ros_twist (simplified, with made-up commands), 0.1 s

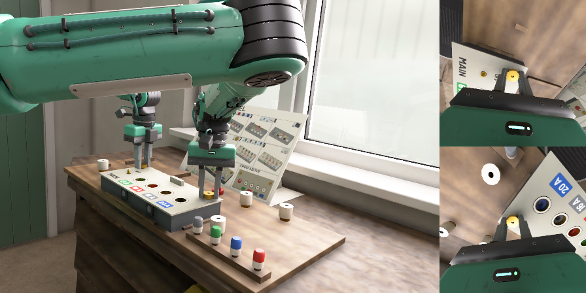R 578 -219 860, 0 0 -100, -73 68 0, 25. L 578 83 859, 0 1 -100, 99 17 0, 25. Base. Camera 40 -778 1145, 69 69 -21, 71 -70 8

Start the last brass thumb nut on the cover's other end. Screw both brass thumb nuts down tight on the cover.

right_twist: {linear: {x: 0.000, y: 0.000, z: 0.000}, angular: {x: 0.00, y: 0.00, z: -2.23}}
right_gripper: {position: 0.017}
left_twist: {linear: {x: 0.000, y: 0.000, z: 0.000}, angular: {x: 0.01, y: 0.02, z: -2.23}}
left_gripper: {position: 0.017}
cmd_vel: {linear: {x: 0.000, y: 0.000}, angular: {z: 0.00}}
